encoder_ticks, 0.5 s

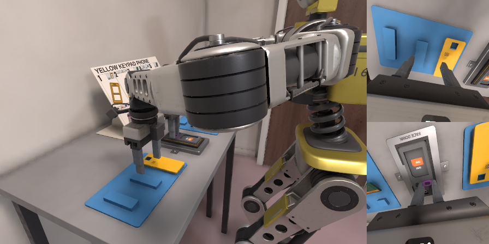R joints 84 -5 -97 71 -93 81 -99, 428 96 38, 0 0 -100, 8 100 0, 19. L joints 85 64 -96 108 -95 80 39, 415 299 52, 0 0 -100, -9 -100 0, 66. Torso joints 394. Base. Camera 157 700 362, 33 -86 -39, -93 -35 -2
3003,1992,941,2856,985,2975,922,19,3021,2780,951,3274,967,2962,2491,66,394,0,0,2048

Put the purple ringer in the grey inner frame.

3004,1992,941,2856,986,2975,922,34,3021,2780,951,3274,967,2963,2491,66,394,0,0,2048
